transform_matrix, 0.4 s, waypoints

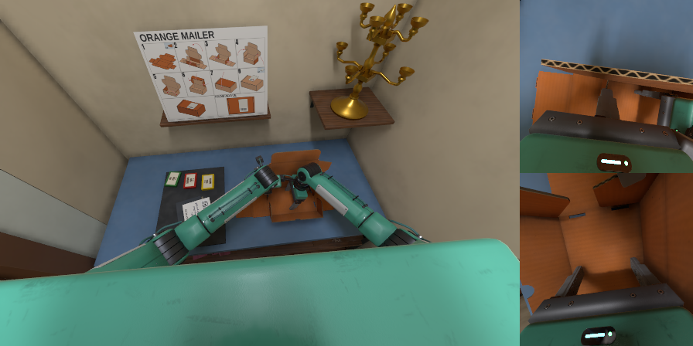R 528 -182 878, -1 24 -97, 100 4 0, 90. L 564 -77 943, 38 -10 -92, 0 -99 11, 0. Base. Head -5 56. Camera 124 -6 1702, 56 -5 -83, -8 -100 0
right matrix: -0.037 0.999 -0.010 0.528 0.970 0.038 0.241 -0.182 0.241 -0.001 -0.971 0.878; gripper: 0.090
left matrix: 0.924 0.004 0.382 0.564 0.044 -0.994 -0.096 -0.077 0.380 0.105 -0.919 0.943; gripper: 0.000
base: 0.000 0.000 0.000
head: -0.083 0.971

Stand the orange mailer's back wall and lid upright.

right matrix: -0.035 0.999 -0.012 0.522 0.986 0.037 0.163 -0.214 0.163 -0.006 -0.987 0.948; gripper: 0.105
left matrix: 0.928 0.005 0.373 0.564 0.043 -0.995 -0.093 -0.077 0.371 0.102 -0.923 0.937
head: -0.084 0.971
